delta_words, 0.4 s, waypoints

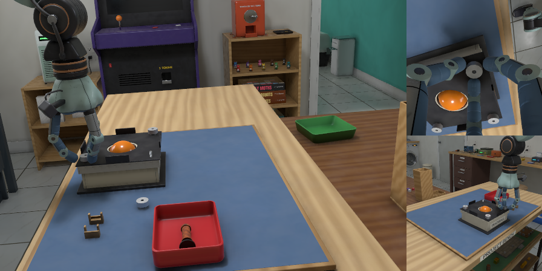R -243 303 754, 1 100 0, -73 0 68, 26, tips 0 -21 146, 18 11 146, -19 10 147. Base. Camera 388, -2 35 94, 100 6 0

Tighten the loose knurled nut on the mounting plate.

R right 1 away 1 tipaway 0 close 2t500502500i498499500m502499500 B500500500
